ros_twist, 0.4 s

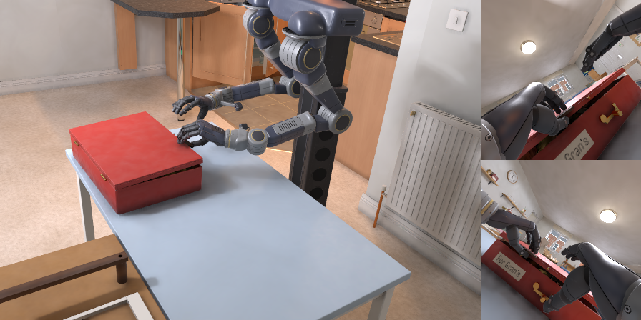R 382 -1 126, 63 51 -58, 45 37 82, 96, tips 15 -12 123, 21 106 124, 4 106 125, -13 107 122, -28 105 102. L 414 127 116, 78 -26 -57, -55 16 -82, 13, tips 15 -33 125, 21 -61 126, 4 -61 125, -12 -61 121, -27 -63 109. Base. Camera 639 1438 776, -27 -84 -48, -96 27 6

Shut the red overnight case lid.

right_twist: {linear: {x: 0.000, y: 0.000, z: 0.000}, angular: {x: 0.00, y: 0.00, z: 0.00}}
right_gripper: {position: 0.096}
right_thumb: {thumb_x: 0.000, thumb_y: 0.000, thumb_z: 0.000}
right_index: {index_x: 0.000, index_y: 0.000, index_z: 0.000}
right_middle: {middle_x: 0.000, middle_y: 0.000, middle_z: 0.000}
right_ring: {ring_x: 0.000, ring_y: 0.000, ring_z: 0.000}
right_little: {little_x: 0.000, little_y: 0.000, little_z: 0.000}
left_twist: {linear: {x: -0.001, y: 0.000, z: -0.017}, angular: {x: 0.03, y: -0.04, z: -0.02}}
left_gripper: {position: 0.012}
left_thumb: {thumb_x: 0.000, thumb_y: 0.000, thumb_z: 0.000}
left_index: {index_x: 0.000, index_y: 0.000, index_z: 0.000}
left_middle: {middle_x: 0.000, middle_y: 0.000, middle_z: 0.000}
left_ring: {ring_x: 0.000, ring_y: 0.000, ring_z: 0.000}
left_little: {little_x: 0.000, little_y: 0.000, little_z: 0.000}
cmd_vel: {linear: {x: 0.000, y: 0.000}, angular: {z: 0.000}}
